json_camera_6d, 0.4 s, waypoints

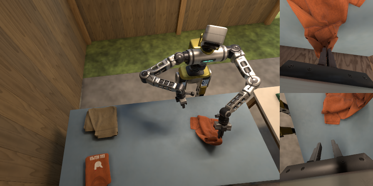R 348 97 1333, 29 62 73, 13 73 -67, 32. L 612 335 1257, -1 93 36, 99 5 -11, 5. Base. Camera 1426, -6 -52 -85
{"right": {"position": [0.348, 0.097, 1.333], "rotation": [0.947, -0.291, -0.134, 0.130, 0.733, -0.668], "gripper": 0.032}, "left": {"position": [0.612, 0.335, 1.257], "rotation": [0.118, -0.359, 0.926, 0.993, 0.050, -0.107], "gripper": 0.005}, "base": [0.000, 0.000, 0.000]}

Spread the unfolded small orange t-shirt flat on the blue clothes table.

{"right": {"position": [0.348, 0.097, 1.333], "rotation": [0.947, -0.291, -0.134, 0.130, 0.733, -0.668], "gripper": 0.032}, "left": {"position": [0.616, 0.365, 1.269], "rotation": [0.098, -0.331, 0.939, 0.995, 0.027, -0.094], "gripper": 0.000}, "base": [0.000, 0.000, 0.000]}
